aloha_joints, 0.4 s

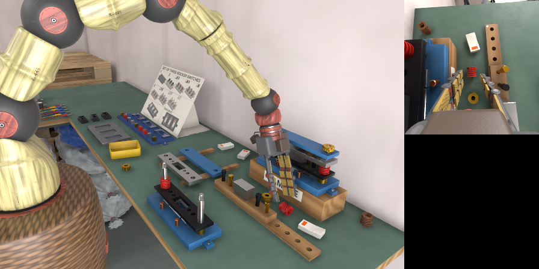R joints -7 32 35 70 -33 44 105, 717 -17 60, 11 -36 -93, -96 -28 -1, 47. Torso joints 304. Base. Camera 248 -696 570, 28 88 -38, 96 -29 2
[-0.124, 0.558, 0.613, 1.214, -0.568, 0.764, 1.829, 0.36, 0.304, 0.000, 0.000, 0.000]

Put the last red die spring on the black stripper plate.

[-0.122, 0.565, 0.615, 1.210, -0.570, 0.758, 1.828, 0.36, 0.304, 0.000, 0.000, 0.000]
